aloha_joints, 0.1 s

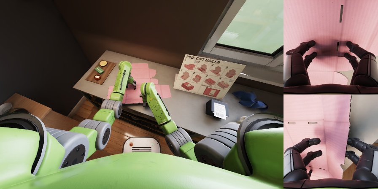R joints -27 -28 66 65 138 113 -12, 451 -37 33, 22 0 -98, -98 -2 -22, 47, tips 18 -31 130, 18 32 131, -18 31 130, -18 -31 130. L joints -9 24 20 56 43 -123 -37, 590 116 17, 1 0 -100, -3 100 0, 80, tips 18 48 147, 18 -48 147, -18 -48 147, -18 48 147. Torso joints 712. Base. Head 0 60. Camera 90 -1 742, 50 0 -86, 0 -100 0
[-0.155, 0.417, 0.351, 0.978, 0.753, -2.155, -0.639, 0.64, 0.018, 0.048, 0.147, 0.018, -0.048, 0.147, -0.018, -0.048, 0.147, -0.018, 0.048, 0.147, -0.466, -0.491, 1.156, 1.142, 2.401, 1.966, -0.208, 0.37, 0.018, -0.031, 0.130, 0.018, 0.032, 0.131, -0.018, 0.031, 0.130, -0.018, -0.031, 0.130, 0.712, 0.000, 0.000, 0.000, 0.002, 1.049]

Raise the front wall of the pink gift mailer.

[-0.156, 0.431, 0.306, 0.952, 0.720, -2.098, -0.677, 0.62, 0.018, 0.048, 0.147, 0.018, -0.046, 0.148, -0.018, -0.047, 0.146, -0.018, 0.043, 0.148, -0.415, -0.317, 1.180, 0.966, 2.371, 2.091, -0.325, 0.37, 0.018, -0.031, 0.130, 0.018, 0.031, 0.131, -0.018, 0.025, 0.128, -0.018, -0.031, 0.130, 0.711, 0.000, 0.000, 0.000, 0.002, 1.049]
